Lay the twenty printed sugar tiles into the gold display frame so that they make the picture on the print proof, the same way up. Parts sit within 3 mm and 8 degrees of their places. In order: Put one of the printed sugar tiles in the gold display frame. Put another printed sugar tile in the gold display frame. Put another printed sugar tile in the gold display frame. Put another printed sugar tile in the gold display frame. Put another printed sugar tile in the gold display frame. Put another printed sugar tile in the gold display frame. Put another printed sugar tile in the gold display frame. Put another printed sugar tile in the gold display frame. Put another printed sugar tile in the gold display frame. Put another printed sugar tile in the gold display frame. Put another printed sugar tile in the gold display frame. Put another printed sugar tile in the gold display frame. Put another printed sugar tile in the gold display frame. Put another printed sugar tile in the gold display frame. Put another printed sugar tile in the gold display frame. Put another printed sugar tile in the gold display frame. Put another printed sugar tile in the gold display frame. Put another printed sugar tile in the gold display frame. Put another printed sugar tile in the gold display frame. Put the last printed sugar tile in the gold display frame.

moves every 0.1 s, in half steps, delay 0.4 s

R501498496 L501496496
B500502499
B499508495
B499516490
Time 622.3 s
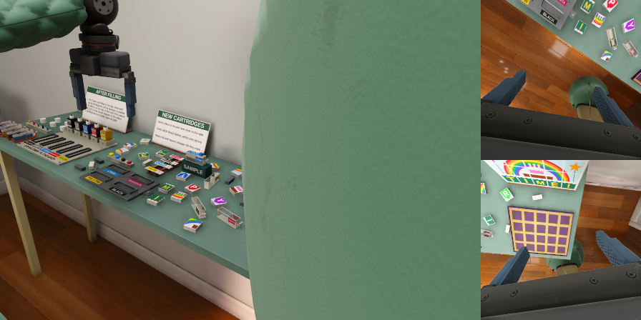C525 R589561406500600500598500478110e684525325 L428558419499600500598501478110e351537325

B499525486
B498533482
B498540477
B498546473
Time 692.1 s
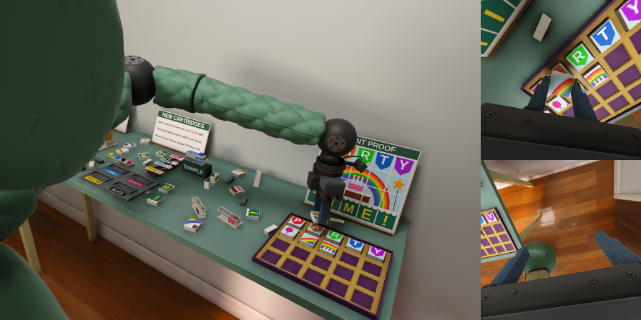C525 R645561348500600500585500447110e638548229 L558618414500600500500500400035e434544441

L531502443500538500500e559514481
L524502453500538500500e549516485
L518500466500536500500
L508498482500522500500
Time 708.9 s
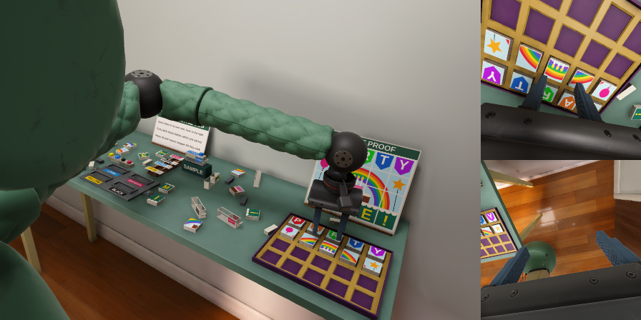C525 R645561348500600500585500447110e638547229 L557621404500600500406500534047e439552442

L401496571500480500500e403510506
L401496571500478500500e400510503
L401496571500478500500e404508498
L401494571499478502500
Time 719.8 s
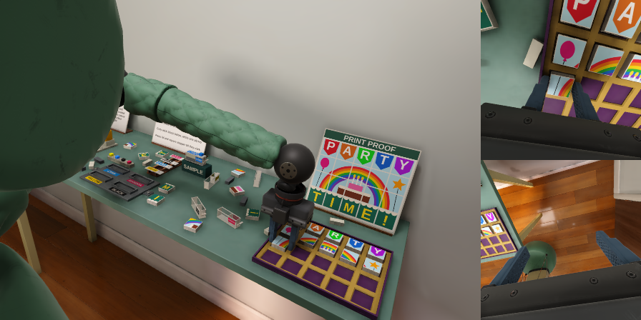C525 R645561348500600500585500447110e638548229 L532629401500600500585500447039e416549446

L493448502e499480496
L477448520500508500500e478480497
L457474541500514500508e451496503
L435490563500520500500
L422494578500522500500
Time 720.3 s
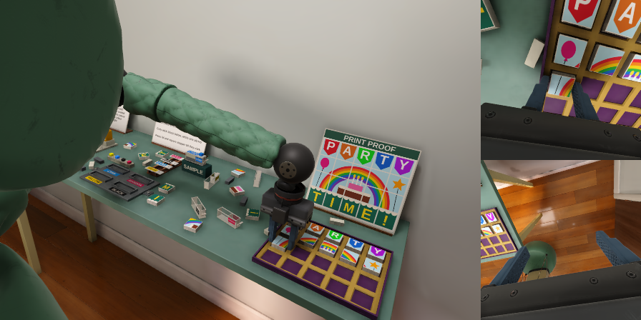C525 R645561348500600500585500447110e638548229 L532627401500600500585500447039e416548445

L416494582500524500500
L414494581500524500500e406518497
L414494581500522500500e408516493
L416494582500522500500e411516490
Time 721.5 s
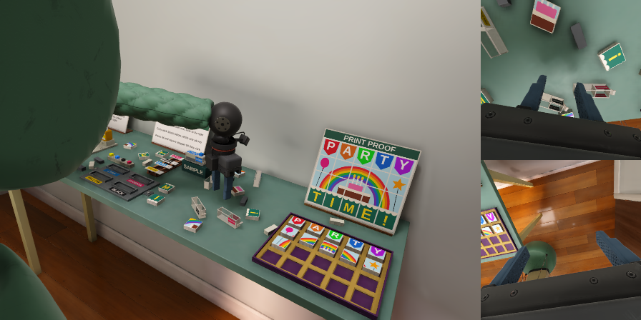C525 R645561348500600500585500447110e638548229 L491619443500600500556500417047e365552441

L414498581500524500500e454516481
L414498583500524500500e459516483
L416496582502522501500e467514485
L416498582502522501500e471514486
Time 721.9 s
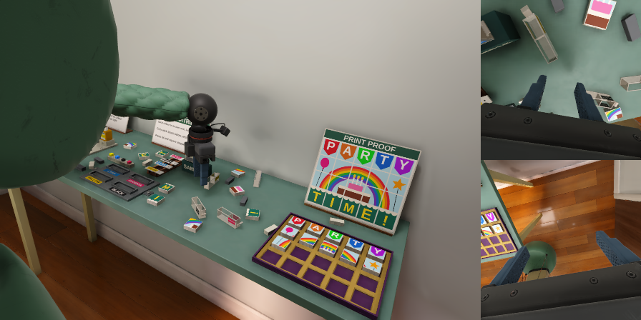C525 R645561348500600500585500447110e638548229 L474619460500600500542500409047e350555436

L416500582502524501500e477514488
L416500582500524500500e480510489
L414500583500522500500e482510490
L417498580502522501500e489508494
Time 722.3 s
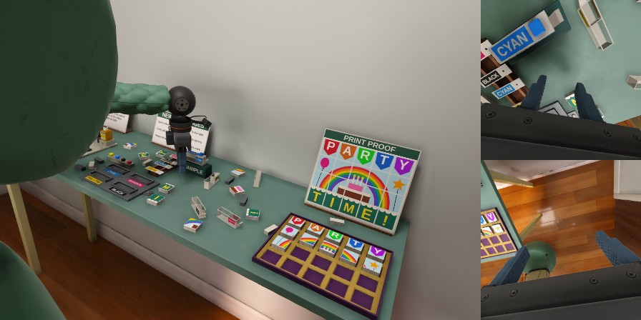C525 R645560348500600500585500447110e638547229 L457619477500600499527499404047e339558431

L417498580502522501500e491506495
L416498582502524501500
L416500582503524499500
L418500583502522501500
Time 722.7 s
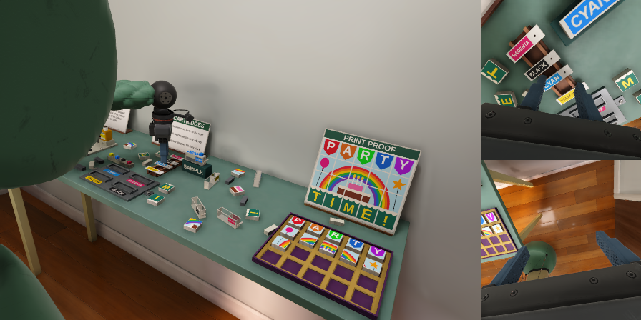C525 R645561348500600500585500447110e638548229 L440620494500600499511499401047e332561428

L416500582502522501500e512502508
L419502579502522501500e519498513
L423500576502524501500
L429500569502524501500
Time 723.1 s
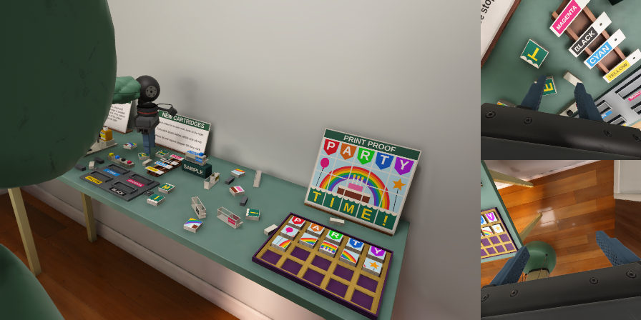C525 R645561348500600500585500447110e638548229 L423620511500600500494500400047e329562426

L444498555502524501500
L458498539502520501500
L479496520502514501500
hold
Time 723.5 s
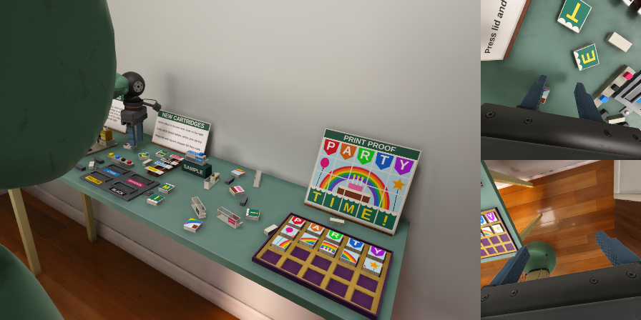C525 R645561348500600500585500447110e638548229 L407621528500600500478500402047e330563426

L501496498
hold
hold
hold
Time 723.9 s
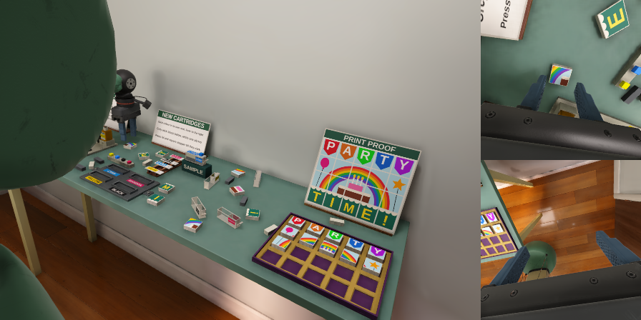C525 R645560348500600500585500447110e638548229 L397621537500600500465500406047e332564428

L503496497
L503494497
L503494497
hold
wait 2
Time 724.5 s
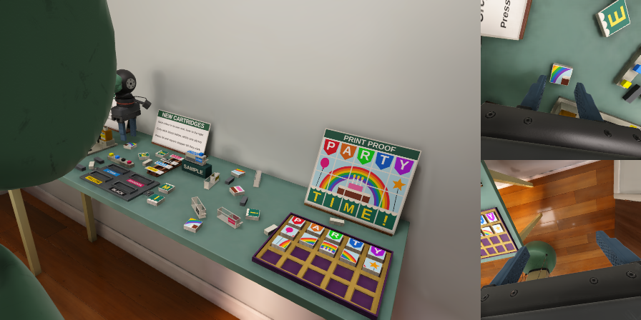C525 R645560348500600500585500447110e638548229 L398621537500600500464500407047e332564428

L501522496e514500509
L501544496e515508511
L501544498
L499528497500500500484
hold
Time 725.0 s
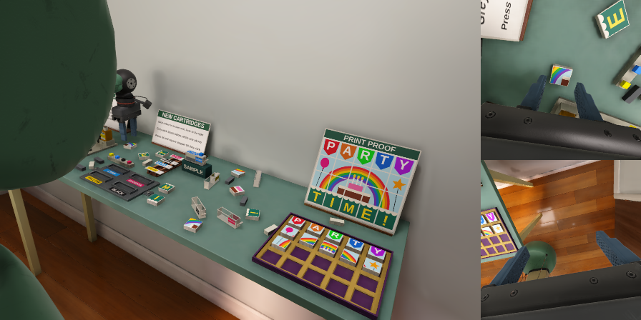C525 R645560348500600500585500447110e638548229 L398621537500600500464500407047e332564428

hold
L501494498
hold
hold
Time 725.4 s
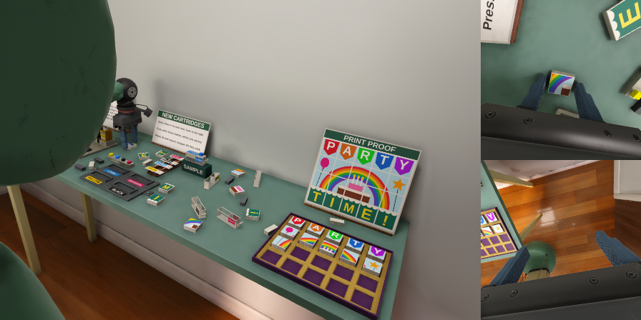C525 R645561348500600500585500447110e638548229 L398629537500600500464500407047e332565428

L501494498500500500495
L501490498
L501482498
L499464497
L504446495500498500500
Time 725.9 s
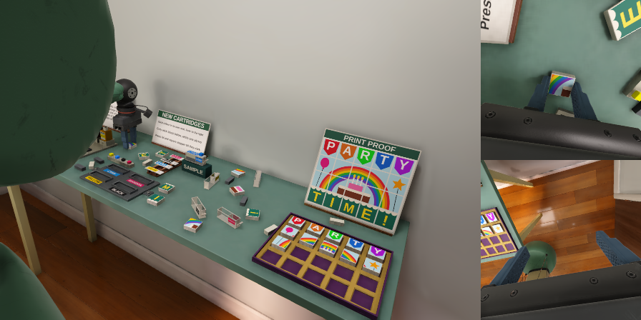C525 R645560348500600500585500447110e638548229 L398629537500600500464500407035e332565428

L520448477500492500500
L541464457500486500500
L563482436500482500500e502492501
L578488422500480500500e502492501
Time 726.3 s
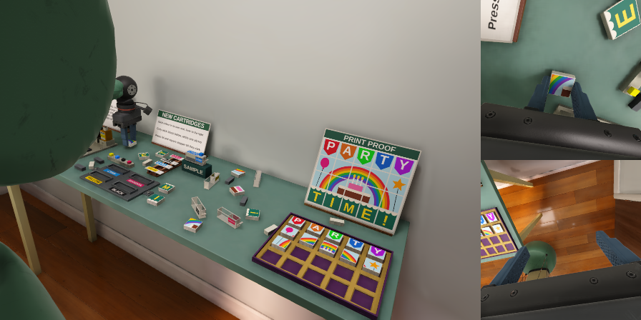C525 R645560348500600500585500447110e638548229 L398625537500600500464500407035e332565428

L584490416498478499500e507496504
L585492414498478499500e509496505
L582494417498480499500e516494509
L584494416498480499500e518492510
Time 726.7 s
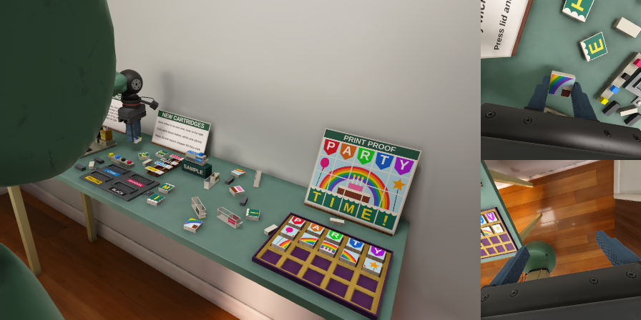C525 R645560348500600500585500447110e638548229 L407619528500600501474501403035e330563427

L587494415498478499500
L584494416500478500500
L582496415500478500500
L582494417498478499500e536490520
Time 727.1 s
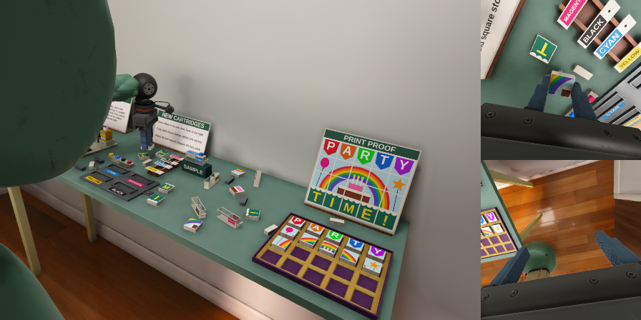C525 R645561348500600500585500447110e638548229 L424619511500600500489500401035e329562426

L584494416498478499500e539484521
L584494418500478500500e543484523
L584496418500480500500
L582496417498480499500
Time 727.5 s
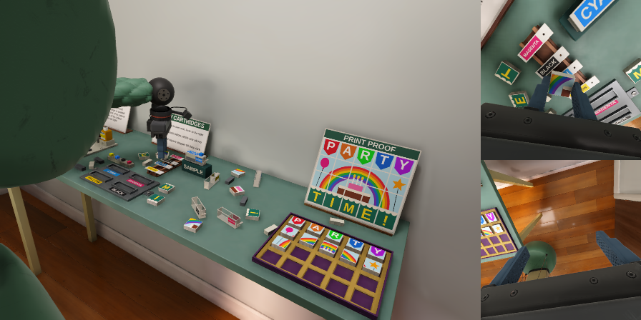C525 R645561348500600500585500447110e638548229 L442618494500600501505501400035e332561428

L582496415498478499500
L582498415498478499500e560488528
L582498417500478500500e568482529
L584496416501478498500e575484529
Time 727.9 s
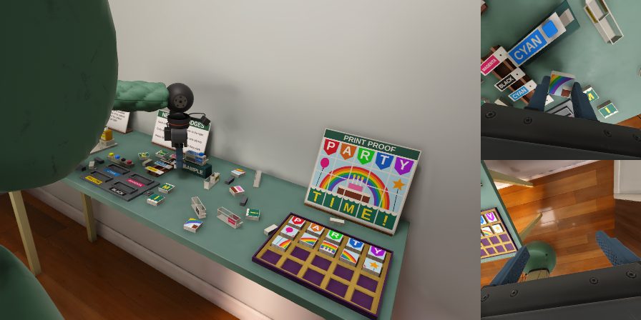C525 R645561348500600500585500447110e638548229 L459618477499600501520501402035e340558431

L582498417501478498500e575488527
L581500419498480499500e582488527
L581498419498480499500e584486525
L582500417500478500500e593488524
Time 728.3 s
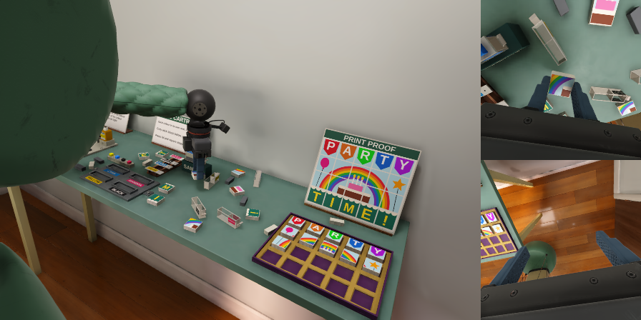C525 R645561348500600500585500447110e638548229 L476617460499600500535501406035e351555436

L582500415500478500500e598486522
L582500415500478500500e599490520
L579498419499478497500e596490515
L579500419499478497500e599490511
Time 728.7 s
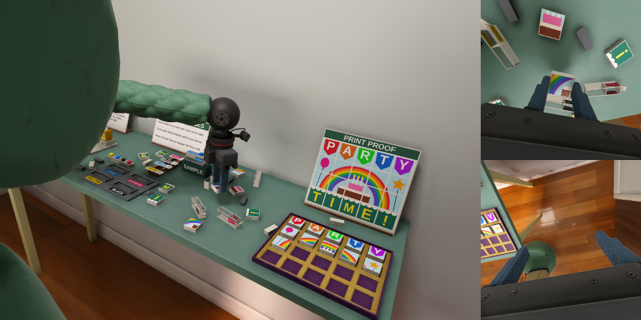C525 R645561348500600500585500447110e638548229 L494618444500600500549500413035e365551441

L579498419500480500500
L581500419500480500500
L582502417500478500500e616494500
L581500419501478498500e613492495
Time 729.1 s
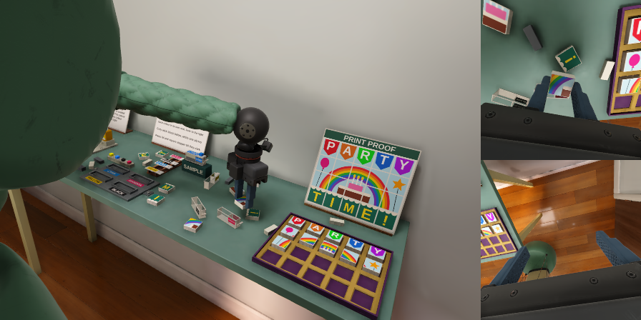C525 R645561348500600500585500447110e638548229 L511618426500600500562500422035e384548445

L578498422501478498500e608492491
L570502428499478497500e600498489
L555512442498478499500
L539520458500480500500
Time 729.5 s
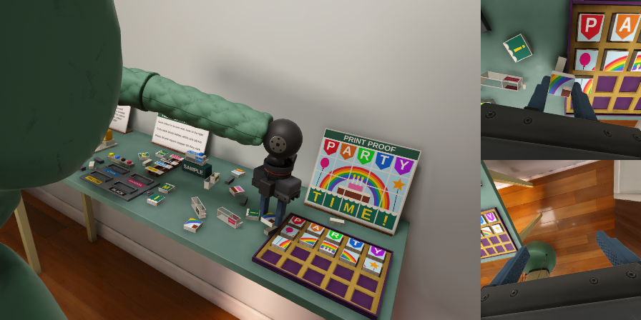C525 R645561348500600500585500447110e638548229 L528619410499600500573501432035e406545445

L520516477
hold
hold
hold
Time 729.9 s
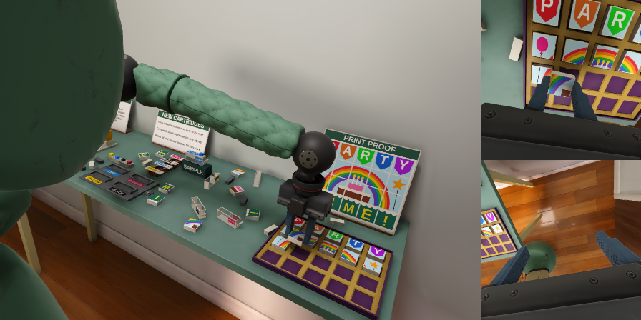C525 R645561348500600500585500447110e638548229 L542621396499600500583500444035e425543443

hold
hold
hold
L496498501
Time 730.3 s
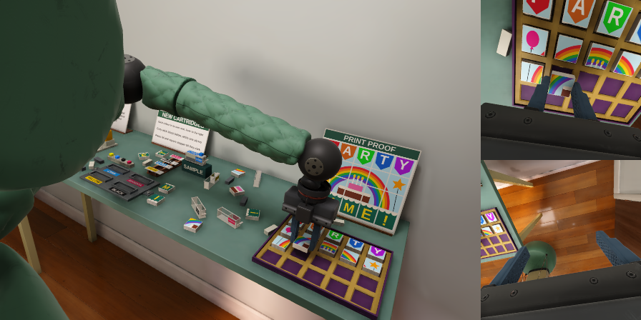C525 R645561348500600500585500447110e638547229 L543623395500600500585500447035e429543443

hold
hold
hold
L498514499
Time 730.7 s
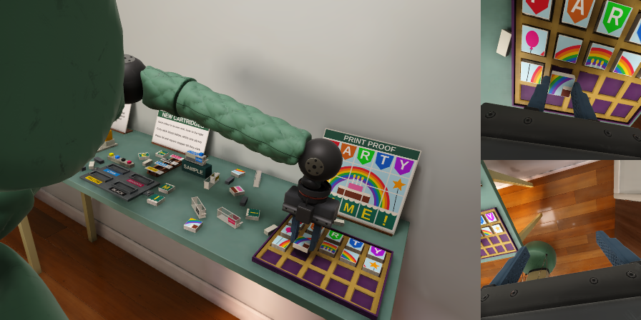C525 R645561348500600500585500447110e638548229 L543623395500600500585500447035e429543443

L496530499
L496530499
L497518497500498500510
L499504497501498498504
hold
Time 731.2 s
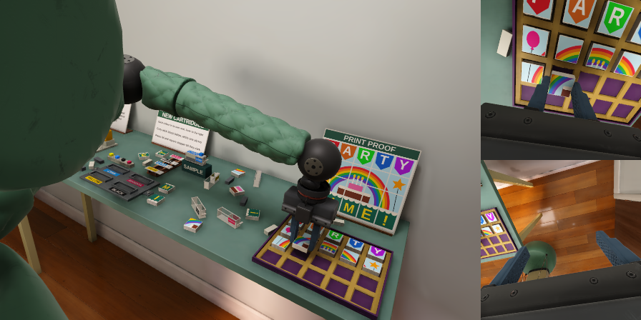C525 R645561348500600500585500447110e638547229 L543624395500600500585500447035e429544443

hold
hold
hold
L498472499
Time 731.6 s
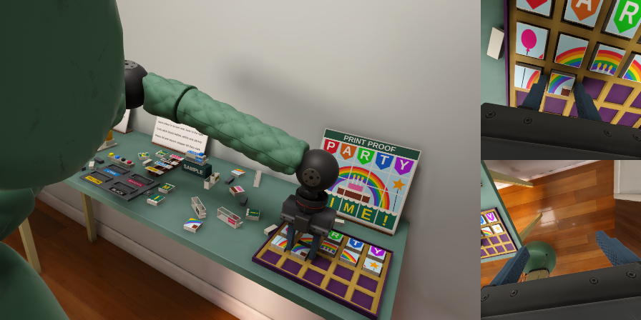C525 R645561348500600500585500447110e638548229 L543629394500600500585500448045e429547443

L495448503500502500500e497482497
L484450522500508500500e481484500
L470472547500512500508e462500507
L457486574500516500500e444512511
L448490588500520500500e433516512
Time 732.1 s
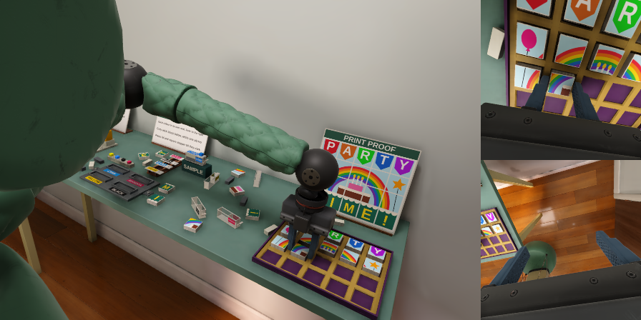C525 R645561348500600500585500447110e638548229 L543625395500600500585500448039e428544443

L444492595500520500500e429518511
L444492595500520500500e430518509
L444492593500520500500e435518506
L444494595500520500500e437520505
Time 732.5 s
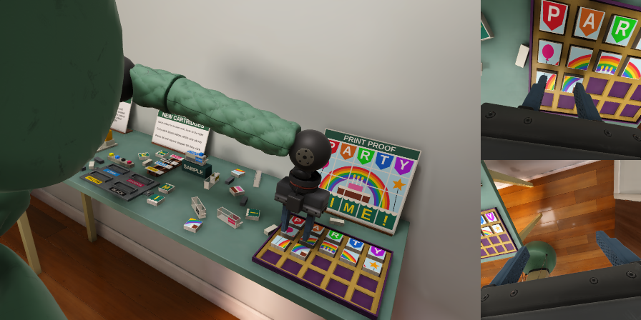C525 R645561348500600500585500447110e638547229 L538620403500600500581500441047e420544444

L444498593500520500500e444520503
L443500597500520500500e445520501
L443502597502520501500e449522500
L444502593502520501500e454522500
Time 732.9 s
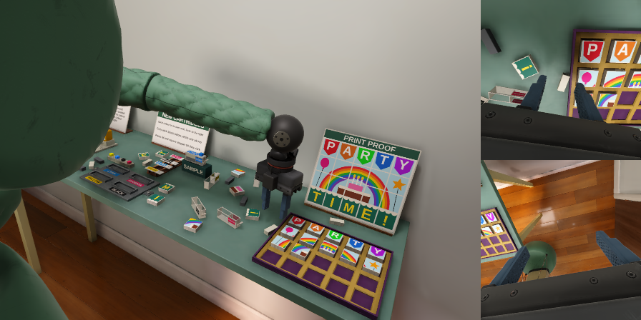C525 R645561348500600500585500447110e638548229 L527619423500600500572500430047e404546446

L449504586500520500500e465518499
L450504583500520500500
L461502563500520500500
L469502551502518501500
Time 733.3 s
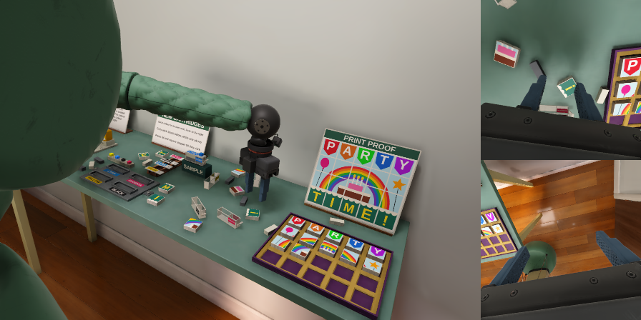C525 R645561348500600500585500447110e638548229 L516619442500600500561500421047e390549446

L483500526502512501500
L492498510
hold
hold
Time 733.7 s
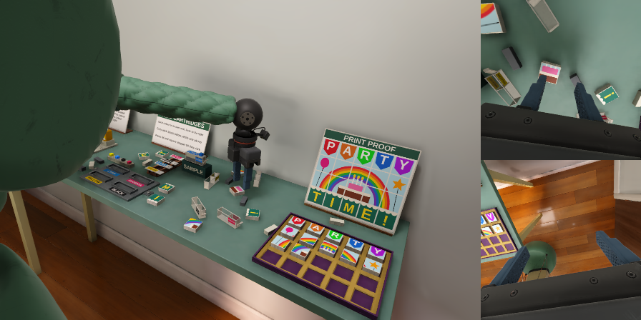C525 R645561348500600500585500447110e638548229 L507620459500600499549500413047e381552445

L498522499501498498500
L496544499
L496546499e511522506
L498528499500500500484e515514505
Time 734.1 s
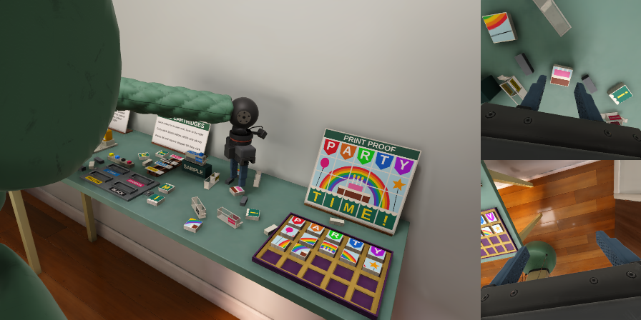C525 R645561348500600500585500447110e638548229 L505621462499600500544500410047e380553445

L498510499e518504504
Le514504502
hold
L498496499
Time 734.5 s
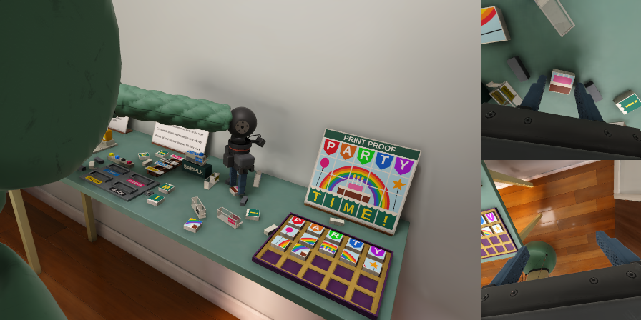C525 R645561348500600500585500447110e638548229 L505628462500600500545500411047e380556445

hold
L498496499500500500495
L498492499
L498484499
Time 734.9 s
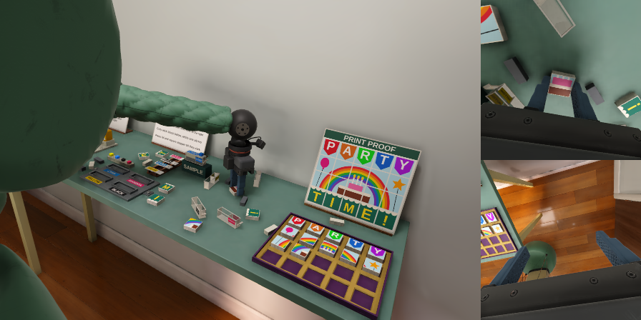C525 R645561348500600500585500447110e638548229 L505629462500600500545500411035e380556445

L498464499
L499448496500498500500
L512452477500494500500
L528466454500490500500
L544478430500486500500e551488506
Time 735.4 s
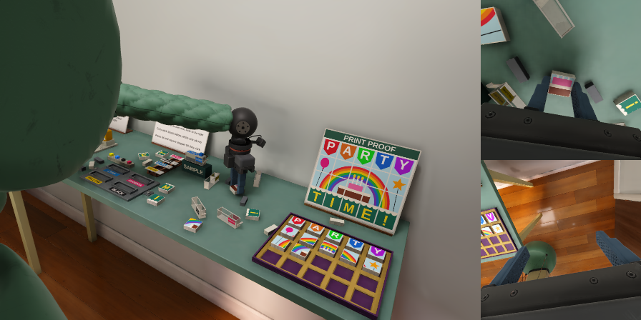C525 R645561348500600500585500447110e638548229 L505627462500600500545500411035e380556445

L555486415498482499500e563484506
L560490406498482499500e570486506
L558494407500482500500e572492505
L557494409500482500500e575492503
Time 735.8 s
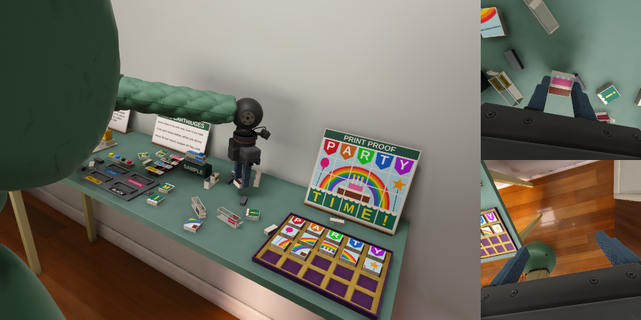C525 R645561348500600500585500447110e638548229 L509619457500600500549501413035e382552445

L557494409500484500500e580490501
L558494407499484497500e580492499
L558498407499482497500e585496496
L558498407500482500500e588496495
